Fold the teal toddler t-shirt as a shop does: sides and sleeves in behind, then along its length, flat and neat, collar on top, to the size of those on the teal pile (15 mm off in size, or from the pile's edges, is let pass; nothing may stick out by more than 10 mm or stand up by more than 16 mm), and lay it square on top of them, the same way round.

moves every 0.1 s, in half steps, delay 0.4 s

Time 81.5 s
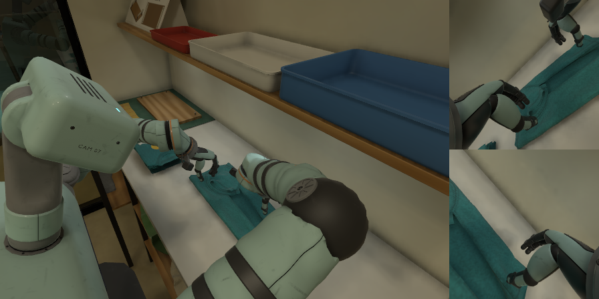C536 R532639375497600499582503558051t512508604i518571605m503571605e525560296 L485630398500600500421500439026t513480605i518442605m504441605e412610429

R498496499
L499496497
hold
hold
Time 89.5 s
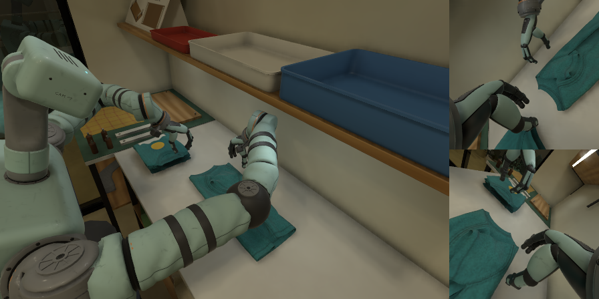C536 R509637424500600500448500586056t512505604i518574606m503574605e508595334 L462629430500600500414500449031t513482605i518439605m504439605e384594466

R499500497 L513500482501526498500t500502500i500498500m500499500
R498502496t500496500i500504500m500504500 L513500482500528500500t500507500i500494500m500494500
R497502498 L513502480500530500500t500502500i500499500m500498500
R498500499t501496500i500504500m500504500 L513502480500532500500t500507500i500494500m500493500
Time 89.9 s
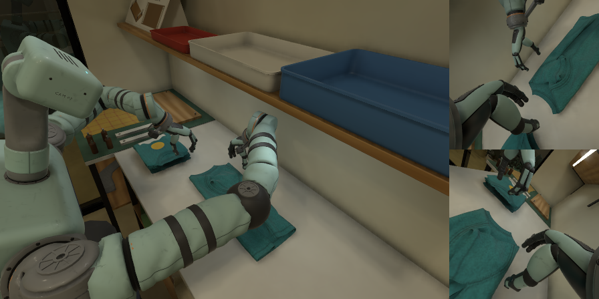C536 R509637424500600500448500586063t512502605i518577606m503577605e508595334 L464629428500600500408500462038t513486605i518435605m503435605e384596466

R498500496 L514504481498532499500t500502500i500498500m500498500
R498502496t500496500i500503500m500504500 L515504479498532499500t500507500i500493500m500494500
R498502496i500502500 L515504479500532500500t500503500i500498500m500498500
R498502499t500497499i500503499m500504500 L514504481501532498500t500507500i500494500m500493500
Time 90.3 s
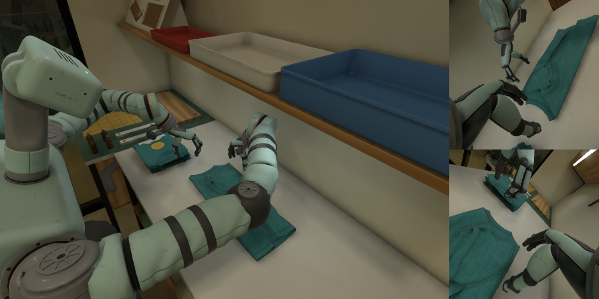C536 R509638424500600500448500586071t512497604i518582606m503581605e508596334 L467630424500600500401500483048t512491605i518431606m503430605e386599465

R498502499 L513504480501534498500t500503500i500497500m500497500
R498502496t500497499i500503499m500504500 L513506480500534500500t500506500i500494500m500494500
R498502496 L514506481500532500500t500503500m500497500
R498502496 L513506482500532500500t500506500i500494500m500494500
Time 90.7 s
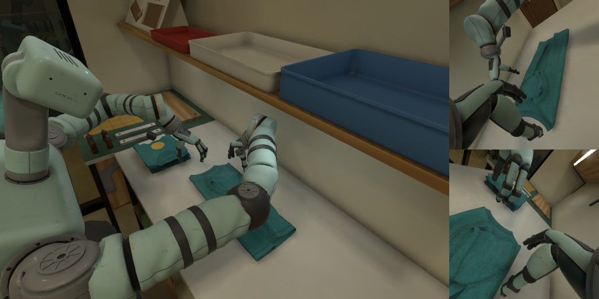C536 R509640424500600500448500586080t512493604i518586605m503586605e508597334 L471632420500600500401500511060t512497605i518425606m503424605e389605464

R497502498 L512508481500532500500t500503500i500497500m500496500
R497502498 L512508481501532498500t501505499i500496499m500494500
R498502496 L512508484502530497500
R499502497 L512510484502528497500t500505499i500495499m500495500
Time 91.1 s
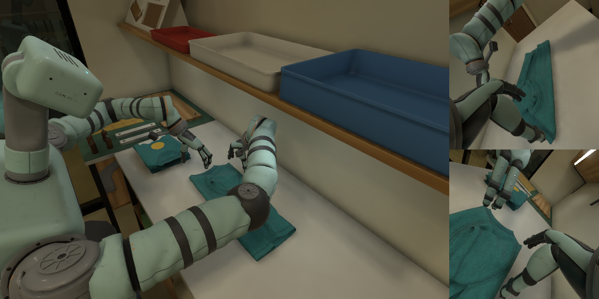C536 R509641424500600500448500586080t512490603i518588605m503589605e508597334 L474634416500600500406500533071t512502605i518419606m503419605e392608463

R499502497 L509512485502528497500t500504499
R498502496 L508512486504528498500
R498502496 L508510486504526498500
R497500498 L508510486504524498500
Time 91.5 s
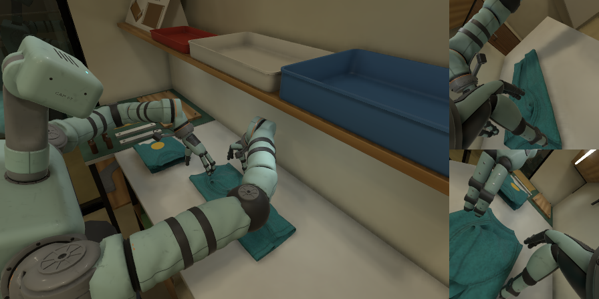C536 R509642424500600500448500586080t512490603i518589604m503589605e508598334 L477636413501600501416500555081t513507604i518414605m503413605e396612462

R497500498 L507512488504522498500
R498500499 L506510490502520497500
R499500497 L506510490502518497500
R498500496 L505508491503516499500
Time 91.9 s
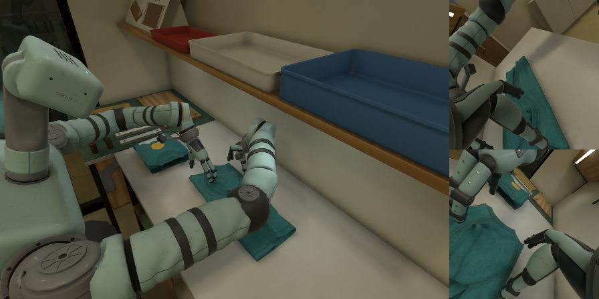C536 R509643424500600500448500586080t512490603i518589604m503589605e508598334 L479640410504600503429500571081t513511603i518411604m503411605e400615460

L502506492503514499500
L503506495502512497500
R498498499 L501504494501510498500
L500500496
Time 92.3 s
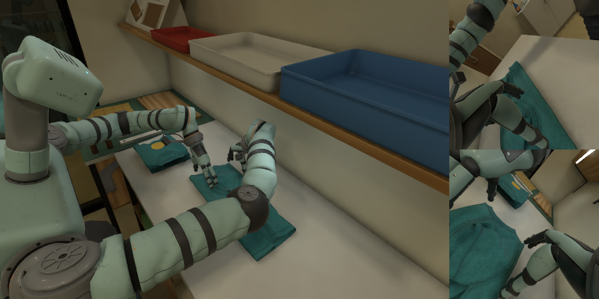C536 R509644424500600500448500586080t512490603i518589604m503589605e508599334 L481643408506600504442500582081t513511603i518411604m503411605e404618457

R498498496 L499498497500502500500
hold
hold
hold
